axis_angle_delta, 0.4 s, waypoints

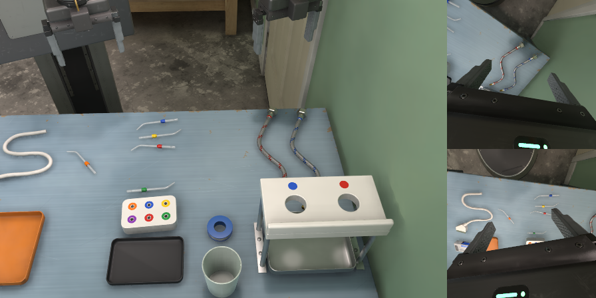R 312 57 229, 0 0 -100, 0 100 0, 110. L 424 441 229, 0 0 -100, 0 100 0, 110. Camera 1038 55 741, -59 24 -77, 37 93 0

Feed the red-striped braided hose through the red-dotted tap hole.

right position: 0.4 -3.2 0.0; rotation: 0.00 0.01 -1.00 5.8
left position: 4.3 -4.6 0.0; rotation: 0.00 0.00 -1.00 5.8
